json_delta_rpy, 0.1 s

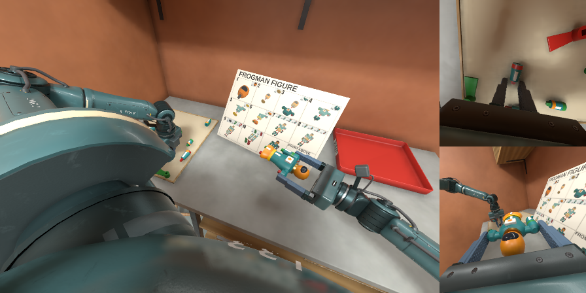R 441 148 154, -10 99 4, 100 10 0, 102. L 263 549 19, -4 10 -99, 95 31 -1, 23. Base. Head 47 44. Camera 85 60 527, 49 53 -69, 73 -68 0

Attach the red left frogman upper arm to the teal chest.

{"right": {"grip": 0.83}, "left": {"grip": 0.00}}
